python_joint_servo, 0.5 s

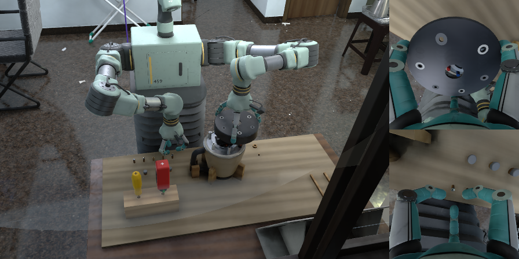R joints 101 7 -116 131 -120 76 26, 293 -10 61, 0 0 -100, -24 -97 0, 34, tips 0 -25 132, 22 13 133, -22 13 133. L joints 114 50 -96 124 -107 112 15, 386 223 248, 0 0 -100, 93 -37 -1, 142, tips 0 88 142, 77 -44 142, -78 -44 142. Torso joints 302. Base. Camera 1312 -104 1046, -75 14 -65, 16 99 3
right.servo_j([1.762, 0.120, -2.024, 2.289, -2.090, 1.332, 0.454])
right.gripper.move(0.034)
right.move_thumb(0.000, -0.025, 0.132)
right.move_index(0.022, 0.013, 0.133)
right.move_middle(-0.022, 0.013, 0.133)
left.servo_j([1.990, 0.878, -1.678, 2.168, -1.872, 1.962, 0.258])
left.gripper.move(0.142)
left.move_thumb(0.000, 0.088, 0.142)
left.move_index(0.077, -0.044, 0.142)
left.move_middle(-0.078, -0.044, 0.142)
torso.move(0.302)
base.move(0.000, 0.000, 0.000)

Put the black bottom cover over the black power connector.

right.servo_j([1.762, 0.118, -2.023, 2.289, -2.090, 1.333, 0.456])
right.move_thumb(0.000, -0.025, 0.133)
right.move_index(0.022, 0.012, 0.133)
left.servo_j([1.929, 0.776, -1.633, 2.167, -1.883, 1.931, 0.507])
left.move_thumb(0.000, 0.077, 0.147)
left.move_index(0.062, -0.035, 0.148)
left.move_middle(-0.062, -0.035, 0.149)
